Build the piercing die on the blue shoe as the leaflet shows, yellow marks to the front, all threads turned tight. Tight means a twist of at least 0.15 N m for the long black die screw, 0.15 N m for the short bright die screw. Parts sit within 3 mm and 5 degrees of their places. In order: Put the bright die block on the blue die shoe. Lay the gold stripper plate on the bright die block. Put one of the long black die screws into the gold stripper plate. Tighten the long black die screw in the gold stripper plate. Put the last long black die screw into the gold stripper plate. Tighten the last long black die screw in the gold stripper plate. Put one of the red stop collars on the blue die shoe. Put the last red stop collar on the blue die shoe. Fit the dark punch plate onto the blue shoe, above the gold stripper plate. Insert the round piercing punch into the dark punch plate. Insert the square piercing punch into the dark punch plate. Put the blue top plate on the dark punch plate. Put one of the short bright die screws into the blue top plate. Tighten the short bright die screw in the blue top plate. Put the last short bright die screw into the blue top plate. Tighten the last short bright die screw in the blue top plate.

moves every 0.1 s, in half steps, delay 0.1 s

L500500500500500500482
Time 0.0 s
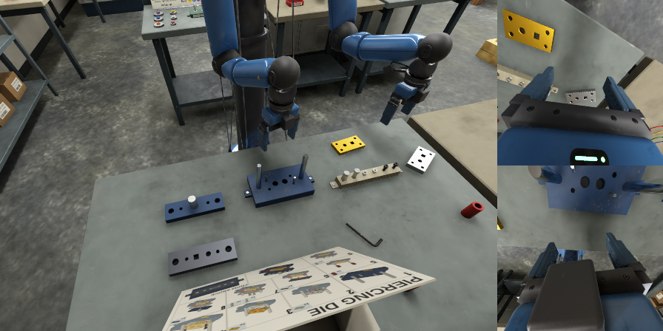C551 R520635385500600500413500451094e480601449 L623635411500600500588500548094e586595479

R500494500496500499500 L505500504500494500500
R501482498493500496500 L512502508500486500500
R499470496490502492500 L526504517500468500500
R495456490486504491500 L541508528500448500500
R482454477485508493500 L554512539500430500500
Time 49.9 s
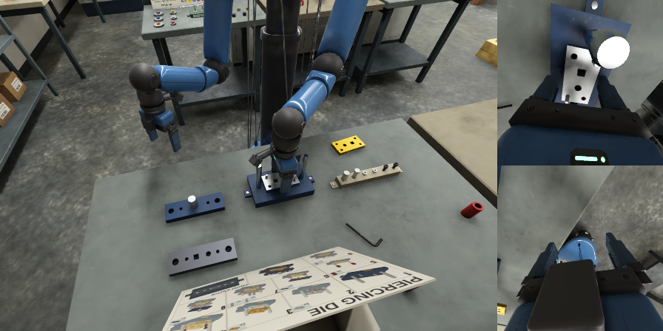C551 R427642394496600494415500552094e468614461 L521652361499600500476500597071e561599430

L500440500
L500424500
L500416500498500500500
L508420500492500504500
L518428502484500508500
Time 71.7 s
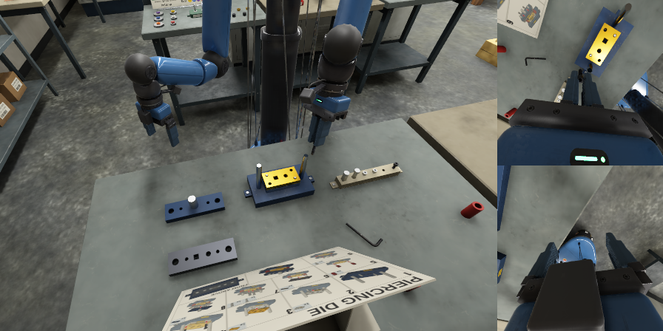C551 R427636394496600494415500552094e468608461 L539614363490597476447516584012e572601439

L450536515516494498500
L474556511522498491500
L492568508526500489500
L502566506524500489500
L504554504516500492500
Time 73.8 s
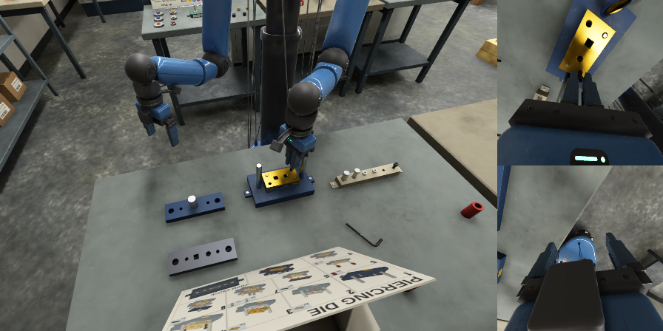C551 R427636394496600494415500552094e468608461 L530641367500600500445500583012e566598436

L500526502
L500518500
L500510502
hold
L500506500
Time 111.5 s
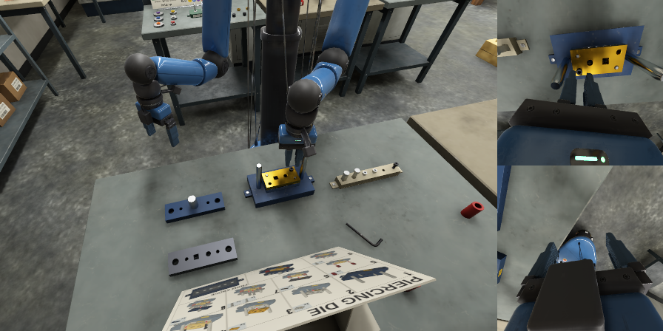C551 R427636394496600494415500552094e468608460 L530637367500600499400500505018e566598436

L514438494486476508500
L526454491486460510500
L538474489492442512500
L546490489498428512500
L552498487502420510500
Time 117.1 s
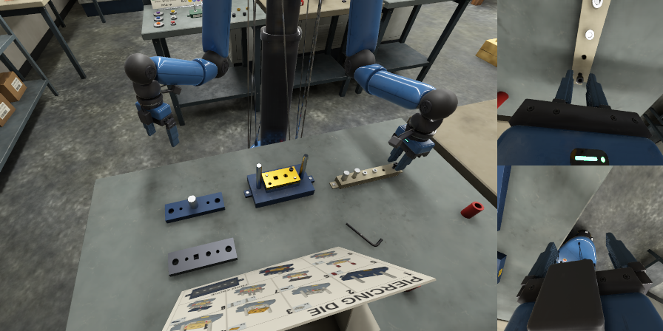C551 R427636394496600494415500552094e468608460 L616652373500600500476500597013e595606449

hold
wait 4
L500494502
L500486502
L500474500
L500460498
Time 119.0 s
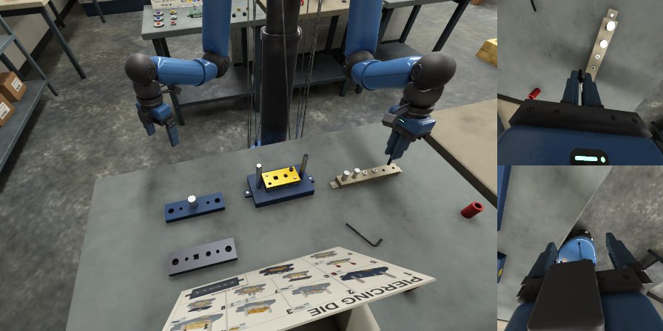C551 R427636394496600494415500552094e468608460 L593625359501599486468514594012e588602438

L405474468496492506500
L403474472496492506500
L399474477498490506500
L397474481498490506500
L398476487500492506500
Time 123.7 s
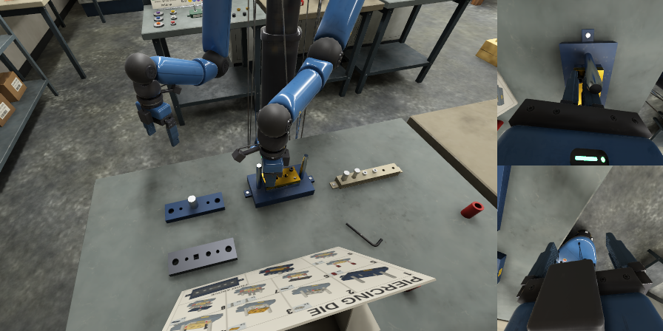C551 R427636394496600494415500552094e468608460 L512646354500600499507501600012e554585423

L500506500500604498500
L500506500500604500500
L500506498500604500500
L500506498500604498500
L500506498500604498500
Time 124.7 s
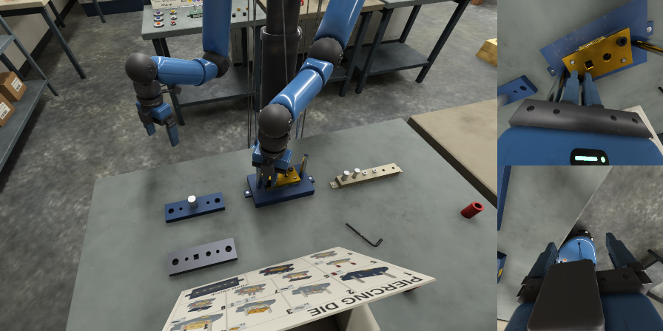C551 R427636394496600494415500552094e468608460 L513646355500600500584500446012e554585423

L498504500500604500500
L498504500500604500500
L498504500498604498500
L498504500498604498500
L498504500500604500500
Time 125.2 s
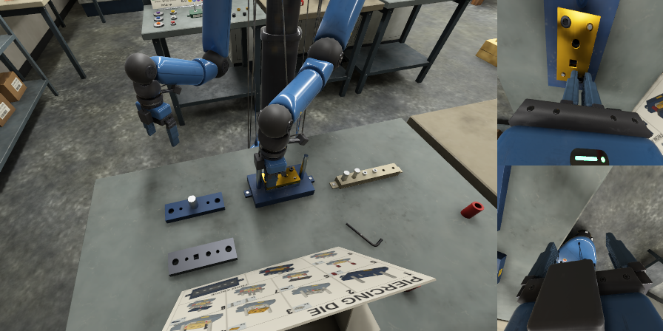C551 R427636394496600494415500552094e468608460 L513646354500600500511500401012e554585423

L498504500500604500500
L498504500500604500500
L498504500500604500500
L498504500500604498500
L498504500500604498500
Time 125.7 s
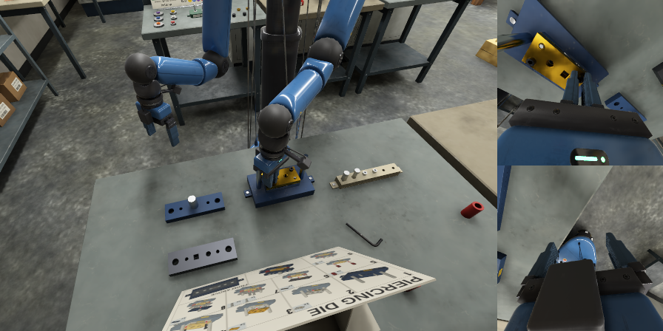C551 R427636394496600494415500552094e468608460 L513646354500600500424500436012e554585423

L498504500500604500500
L498504500500602500500
L498504500500596500500
L498504500500560500500
L498504500500522500500
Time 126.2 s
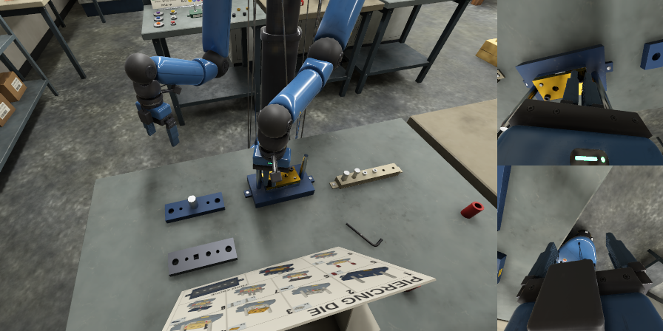C551 R427636394496600494415500552094e468608460 L513646354500600500405500531012e554585423

hold
hold
L498504500500500500510
L498504500500500500506
hold
hold
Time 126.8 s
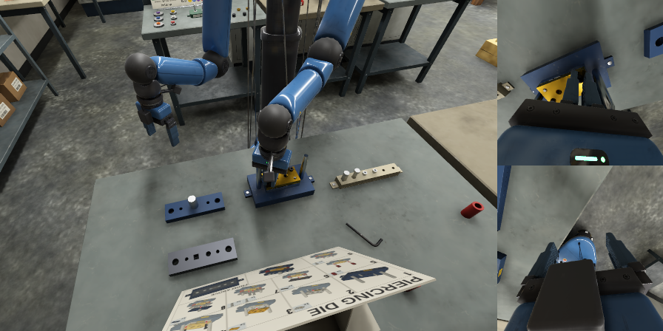C551 R427636394496600494415500552094e468608460 L513647354500600500406500535021e554585423

L498500500
hold
L500496500500496500500
L504484500500480500500
L506476500500458500500
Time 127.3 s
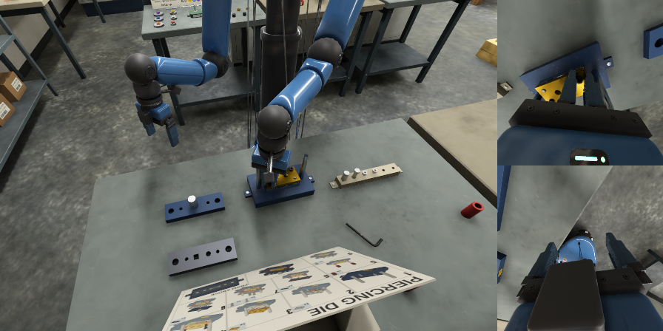C551 R427636394496600494415500552094e468608460 L512646354500600500405500532018e554585423

L506484500500428500500
L506494500500400500500
L504498500500388500500
L500500500500384502500
L500500500500384502500
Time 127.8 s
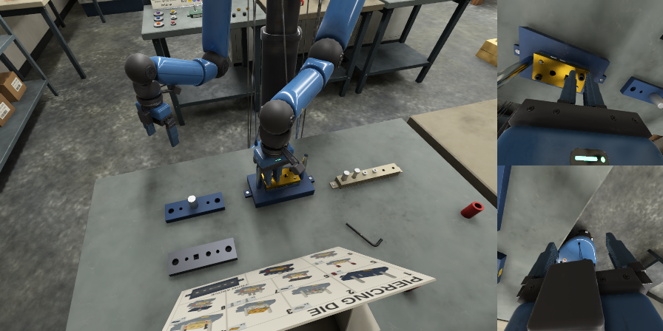C551 R427636394496600494415500552094e468608460 L514643354500600500419500441018e555586423

L500500500500386500500
L500498500500386500500
L500498500500386502500
L500500502500384502500
L500500500500384500500
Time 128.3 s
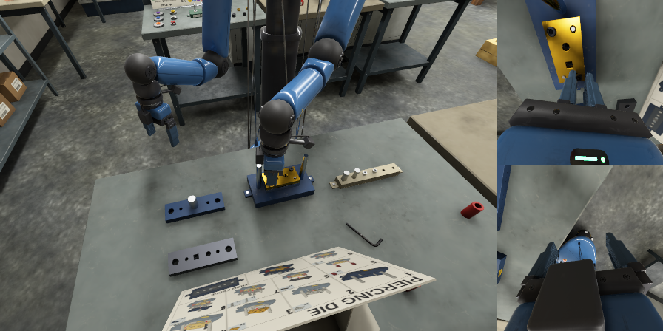C551 R427636394496600494415500552094e468608460 L514643354500600499516500401018e555586423

L500500500500386500500
L500498500500386502500
L500500502500384502500
L500500500500384502500
L500500500500386502500
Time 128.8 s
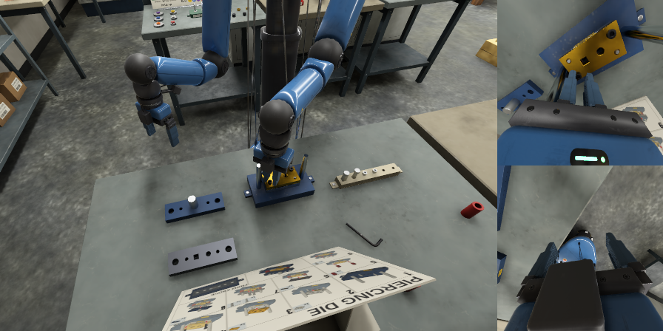C551 R427636394496600494415500552094e468608460 L514643354500600499592500460018e555586423

L500498500502386502500
L500498500502384500500
L500500500500384500500
L500500502500386500500
L502500502500386502500
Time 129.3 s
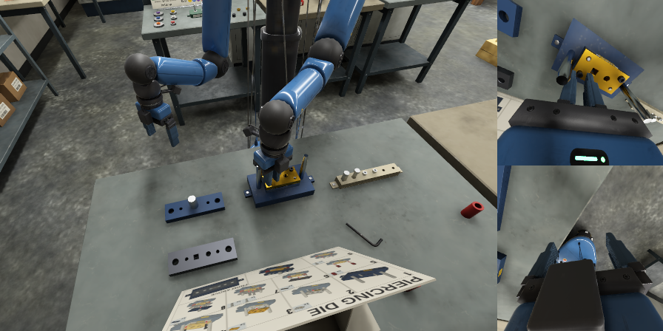C551 R427636394496600494415500552094e468608460 L514643354500600500570500572018e555585423

L500500500500384502500
L500500500500384500500
L498498500500384500500
L496500502500390500500
L496508502500416500500
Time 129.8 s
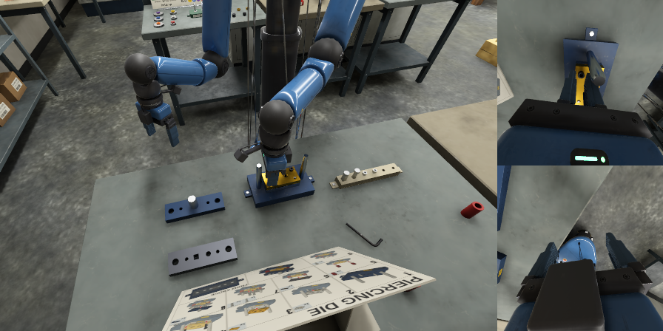C551 R427636394496600494415500552094e468608460 L513643354500600500478500598018e555585423

L498514502500444500500
L498510502500472500500
hold
L500498500
hold
L500500500500500500482
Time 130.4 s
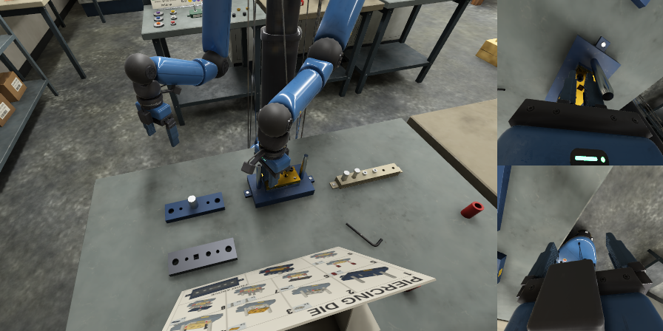C551 R427636394496600494415500552094e468608460 L513645354500600500445500583018e554585423

hold
hold
hold
hold
hold
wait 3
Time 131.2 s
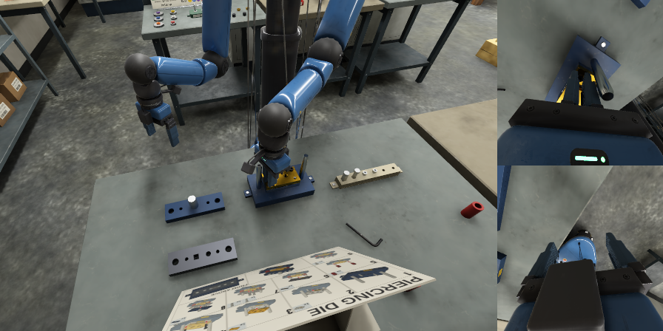C551 R427636394496600494415500552094e468608460 L513645354500600500445500583011e554585423

hold
L500498500500502500500
L500498500500516500500
L500498500500534500500
L500498500498562500500
L500498500500590500500
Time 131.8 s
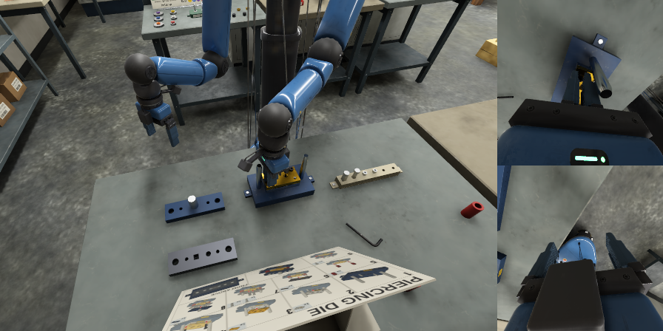C551 R427636394496600494415500552094e468608460 L513645354500600500462500593011e554585423

L500498500500600500500
L500498500500602500500
L500498500500602500500
L500498500500602500500
L500498500498602500500
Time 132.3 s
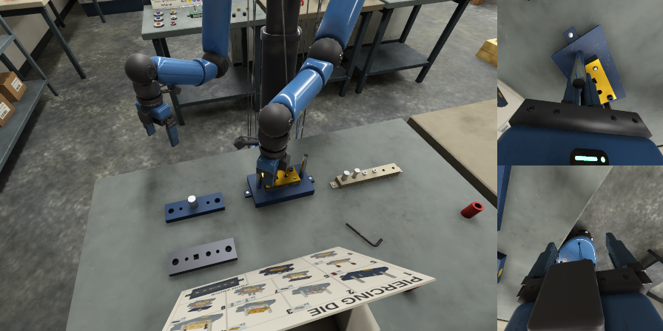C551 R427636394496600494415500552094e468608460 L513645354500600500554500584011e555585423

L500498500498602500500
L500498500500602498500
L500498500500602498500
L500498500500602500500
L500498500500604500500
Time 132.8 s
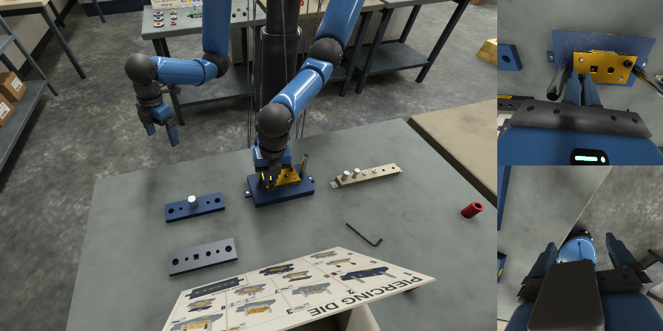C551 R427636394496600494415500552094e468608460 L513645354500600500600500502011e554585423

L500498500498602500500
L500498500498602500500
L500498500500602498500
L500498500500602498500
L500498500500602500500
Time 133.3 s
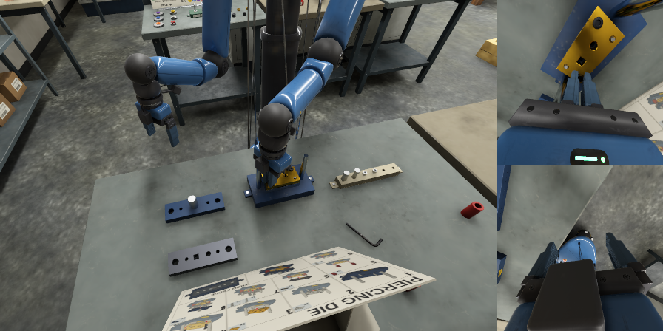C551 R427636394496600494415500552094e468608460 L513645354500600500548500413011e554585423

L500498500500604500500
L500498500498604500500
L500498500498602500500
L500498500500602498500
L500498500500602498500
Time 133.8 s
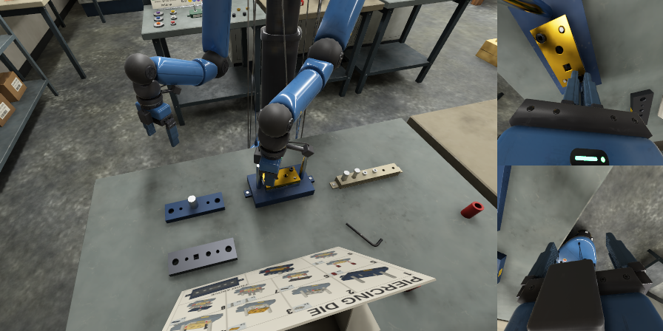C551 R427636394496600494415500552094e468608460 L513645354500600500454500411011e554585423

L500498500498602500500
L500498500498602500500
L500498500500602500500
L500498500500604500500
L500498500500602500500
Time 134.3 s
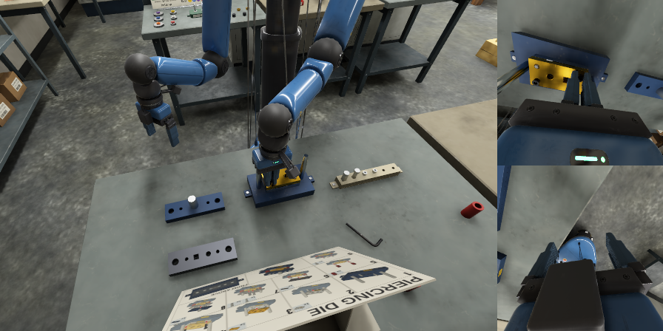C551 R427636394496600494415500552094e468608460 L513646354500600500402500480011e554585423

L500498500500594500500
L500498500498560500500
hold
hold
L500496500500500500500
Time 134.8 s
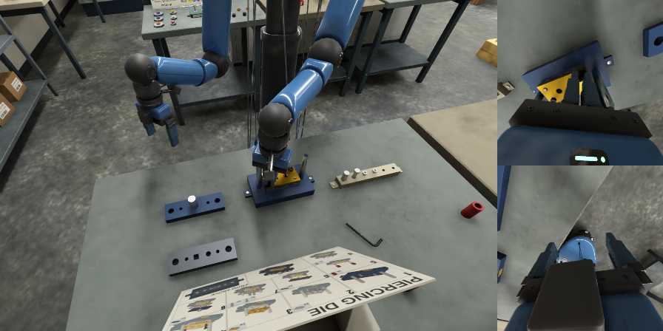C551 R427636394496600494415500552094e468608460 L513646354500600500406500535011e555585423

L500496500500500500510
L500496500500500500507
hold
hold
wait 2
L502500500500496500500
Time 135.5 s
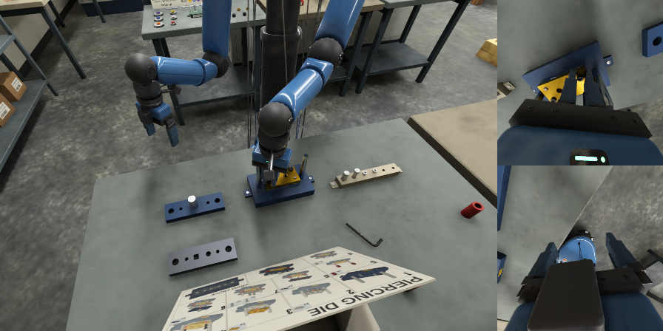C551 R427636394496600494415500552094e468608460 L513645354500600500406500535018e555585423

L502494500500480500500
L502488500500458500500
L504492500500426500500
L506498500500398500500
L504500500500388500500
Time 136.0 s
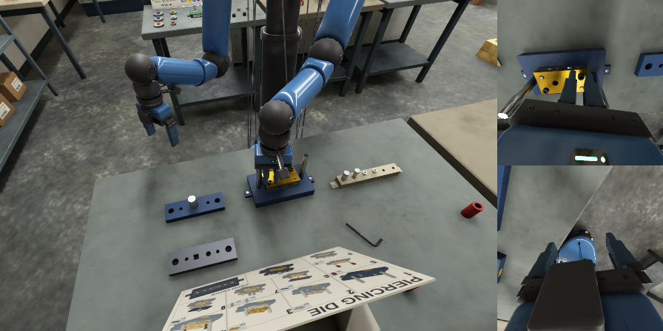C551 R427636394496600494415500552094e468608460 L514644354500600500402500481018e555586423

L502498500500386502500
L500498500500384502500
L500500502502384500500
L500500502500384500500
L500500500500384500500
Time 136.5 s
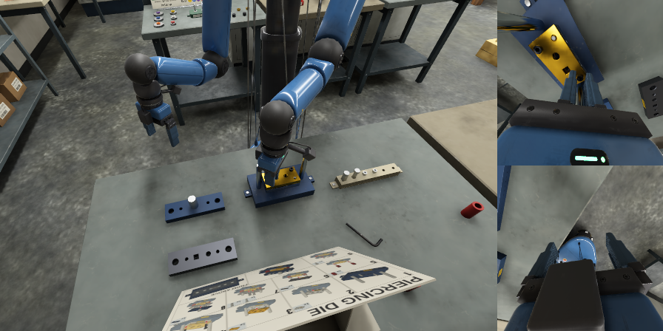C551 R427636394496600494415500552094e468608460 L514644354500600500473500404018e555586423

L500500500500384502500
L500498500500384502500
L500500502500384500500
L500498500500386500500
L500498500500386502500
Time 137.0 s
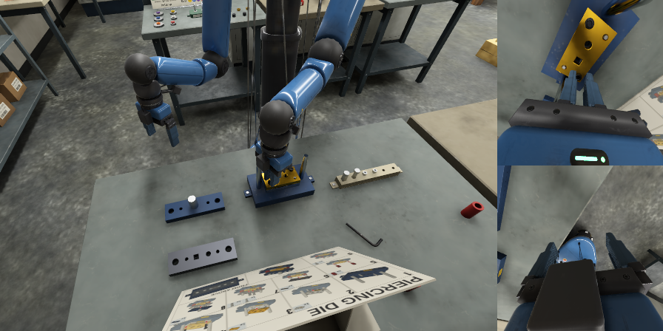C551 R427636394496600494415500552094e468608460 L514644354500600500574500433018e555586423

L500500500500384502500
L500500500500384502500
L500498500500384500500
L500500500500384500500
L500500500500384502500
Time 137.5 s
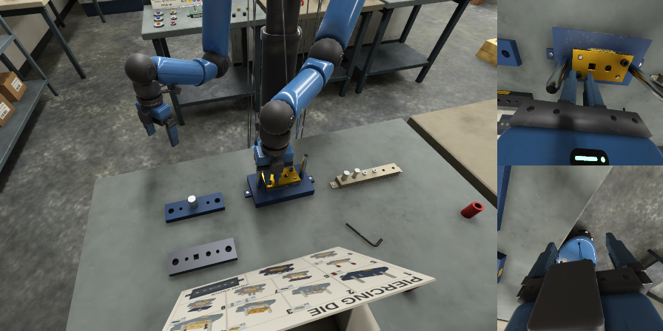C551 R427636394496600494415500552094e468608460 L514643354500600500596500526018e555586423

L500500502500384502500
L500500502500384502500
L498498500500386500500
L498500500500390500500
L496506502500414502500
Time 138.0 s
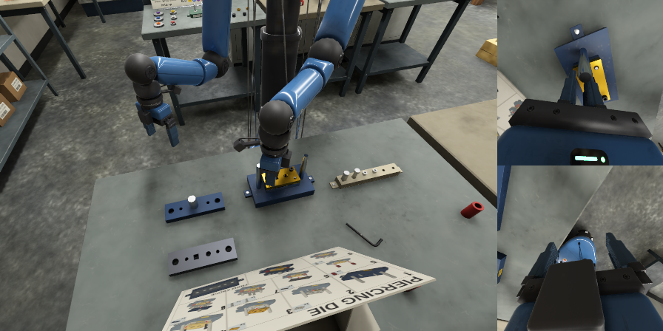C551 R427636394496600494415500552094e468608460 L513643354500600500520500598018e555585423

L496514502500444502500
L498510502500472500500
hold
hold
L500500500500500500482
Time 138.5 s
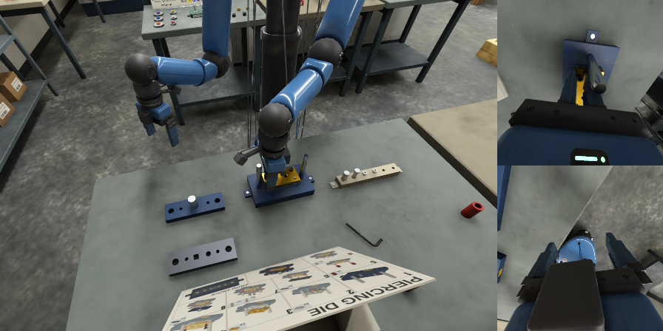C551 R427636394496600494415500552094e468608460 L513646354500600500483500599018e555585423

hold
hold
hold
hold
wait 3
L500498500500504500500
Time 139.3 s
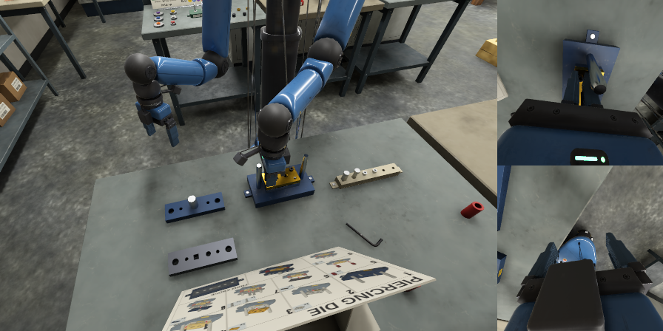C551 R427636394496600494415500552094e468608460 L513646354500600500483500599011e554585423

L500498500500516500500
L500498500500534500500
L500498500500562500500
L500498500500588500500
L500498500500600500500
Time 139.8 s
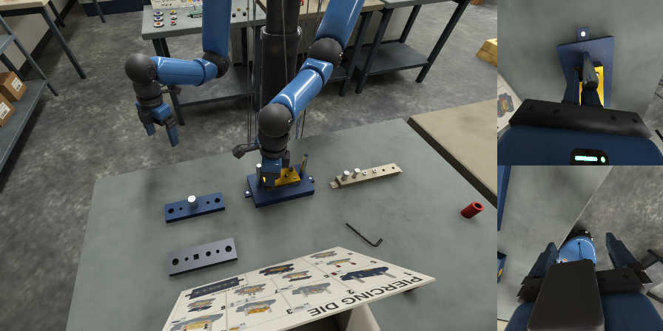C551 R427636394496600494415500552094e468608460 L513646354500600500529500596011e555585423

L500498500500602498500
L500498500500602498500
L500498500500602500500
L500498500500602500500
L500498500500602500500
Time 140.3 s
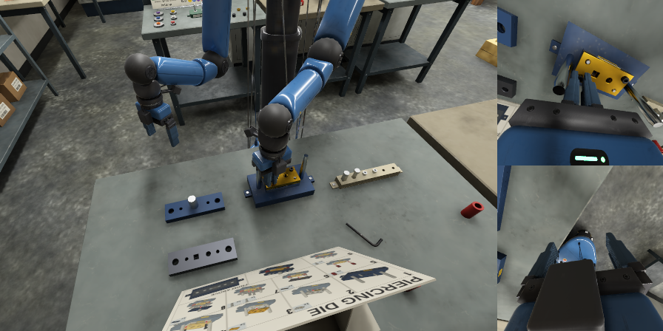C551 R427636394496600494415500552094e468608460 L513646355500600500592500538011e554585423

L500498500500602500500
L500498500498602500500
L500498500498602500500
L500498500500602498500
L500498500500602498500
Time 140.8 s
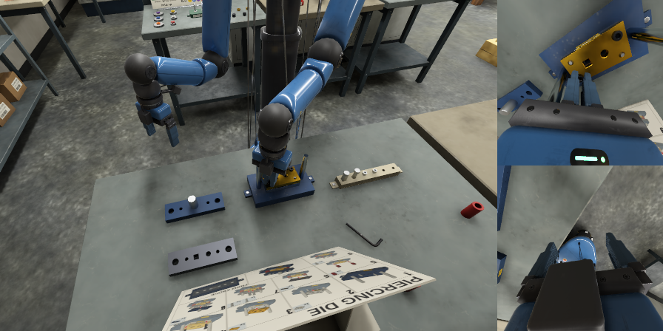C551 R427636394496600494415500552094e468608460 L513646355500600500583500444011e555585423

L500498500500602500500
L500498500500602500500
L500498500498602500500
L500498500498602500500
L500498500500602498500
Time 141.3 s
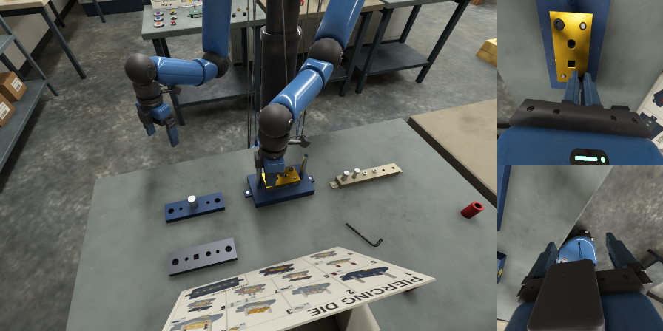C551 R427636394496600494415500552094e468608460 L513646354500600500490500400011e555585423

L500498500500602498500
L500498500500602500500
L500498500500602500500
L500498500498602500500
L500498500498602500500
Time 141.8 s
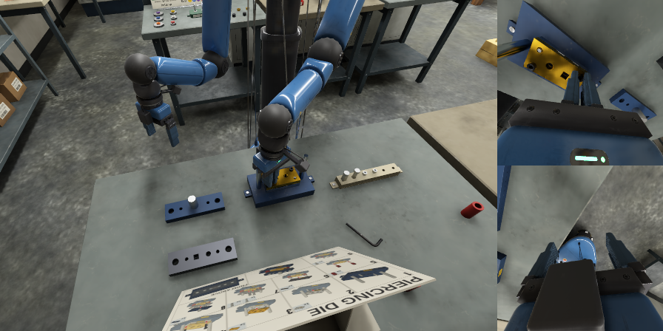C551 R427636394496600494415500552094e468608460 L513646354500600500412500453011e555585423

L500498500500602500500
L500498500500602500500
L500498500500594500500
L500496500500558500500
L500496500498520500500
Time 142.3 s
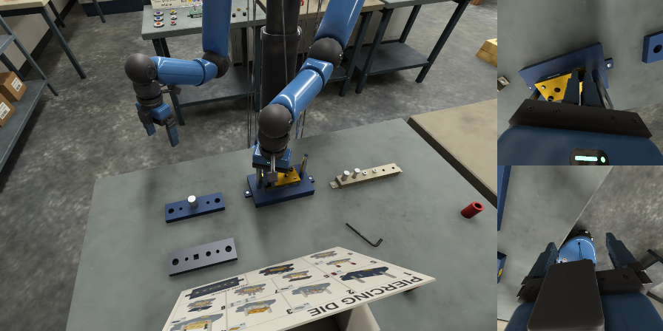C551 R427636394496600494415500552094e468608460 L513646354500600500406500534011e555585423

hold
L500496500500500500500
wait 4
L500496500500500500510
L500496500500500500507
hold
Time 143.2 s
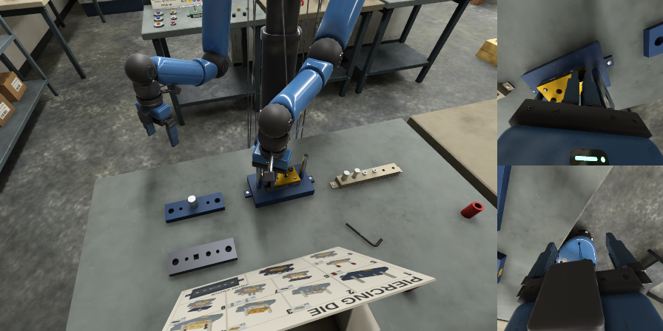C551 R427636394496600494415500552094e468608460 L513646354500600500406500535011e554585423

hold
hold
L502502502
hold
hold
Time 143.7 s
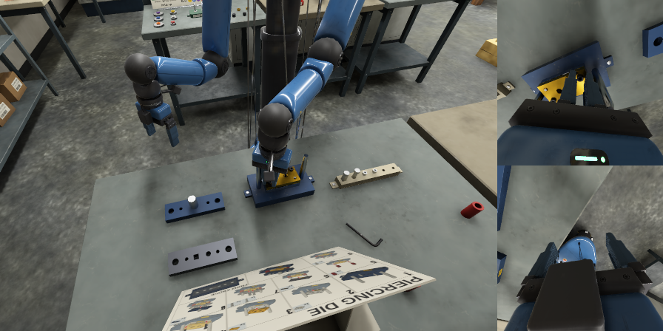C551 R427636394496600494415500552094e468608460 L513645354500600500406500535018e554585423

L500496502500490500500
L502490500500472500500
L504488500500442500500
L504492500500410500500
L504498500500392500500
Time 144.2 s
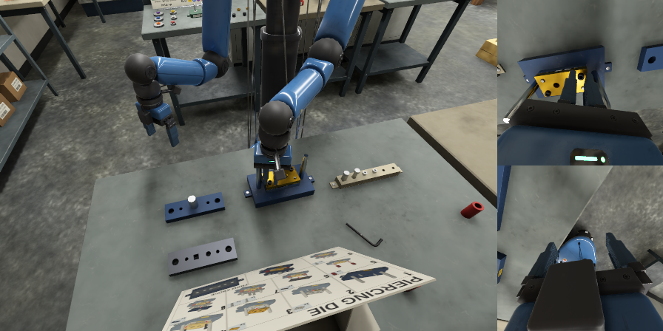C551 R427636394496600494415500552094e468608460 L513644354500600500400500492018e555585423

L502500500500386500500
L502500500500384502500
L500500500500384502500
L500500500500384500500
L500498500500384500500
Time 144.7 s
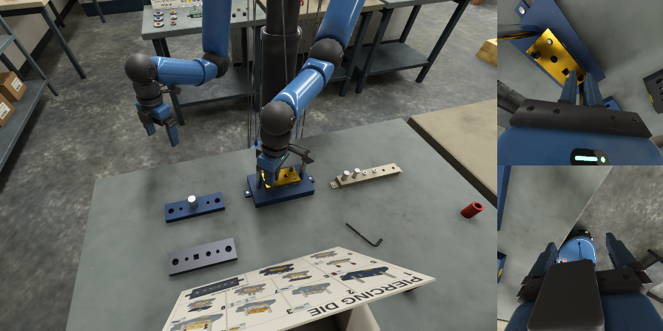C551 R427636394496600494415500552094e468608460 L514644354500600500452500412018e555586423

L500498500500384500500
L500500502500386502500
L500500502500386502500
L500500500502384500500
L500498498500384500500
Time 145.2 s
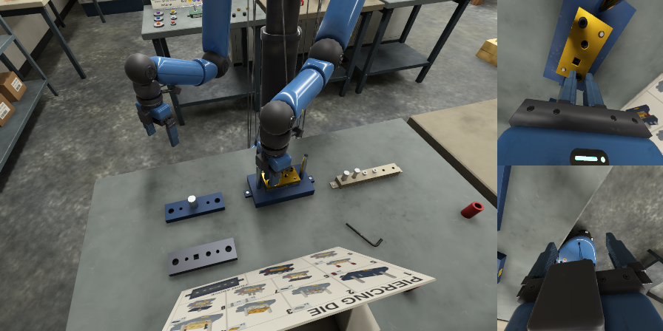C551 R427636394496600494415500552094e468608460 L514644354500600500566500425018e555585423

L500500500500384502500
L500500502500384502500
L502498502500384500500
L500500500500386500500
L500500500500384502500
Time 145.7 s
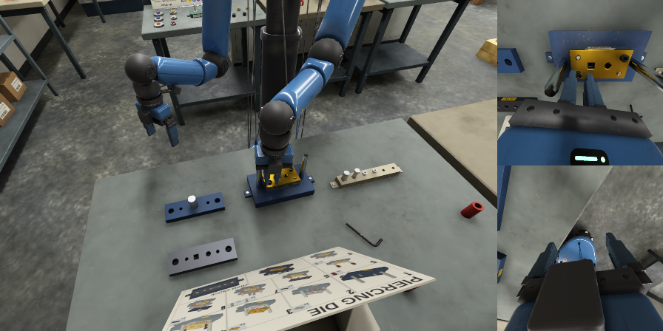C551 R427636394496600494415500552094e468608460 L514644354500600500599500515018e555586423

L500498500500384502500
L500500500500384500500
L498500500500384500500
L498500502500386502500
L496502502500402502500
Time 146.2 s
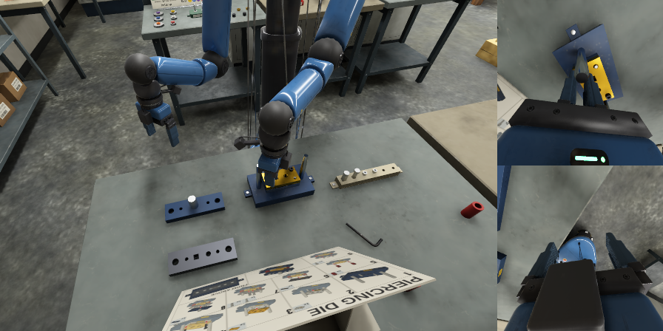C551 R427636394496600494415500552094e468608460 L513644354500600500519500598018e555585423

L496510502500428500500
L498512502500458500500
L500506500500484500500
hold
hold
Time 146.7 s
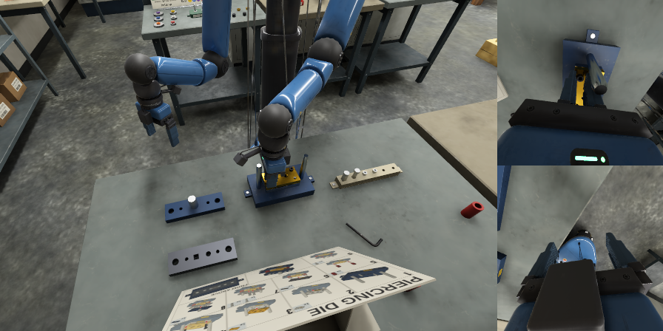C551 R427636394496600494415500552094e468608460 L513646354500600500483500599018e554585423

hold
L500500502500500500482
hold
hold
hold
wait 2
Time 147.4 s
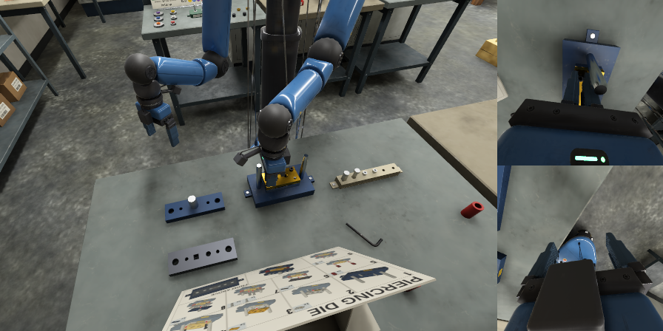C551 R427636394496600494415500552094e468608460 L513646354500600500483500599011e554585423

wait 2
L498498500500508500500
L498498500500524500500
L498498500500548500500
L500498500500578500500
L500498500500596500500
